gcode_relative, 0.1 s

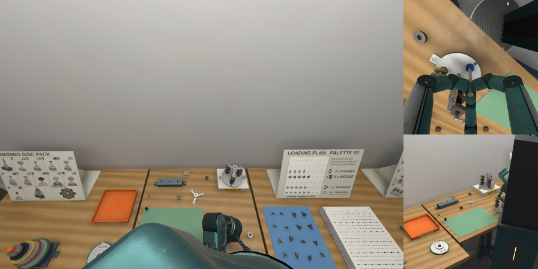R 255 101 929, -2 1 -100, -85 53 2, 3, tips 0 -10 135, 8 5 135, -8 5 136. Base. Head 50 46. Camera 82 61 1729, 45 53 -72, 76 -65 0

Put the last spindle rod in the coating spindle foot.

G91 G1 X0.0 Y0.0 Z0.0 A0.0 B0.0 C0.0 S0.0
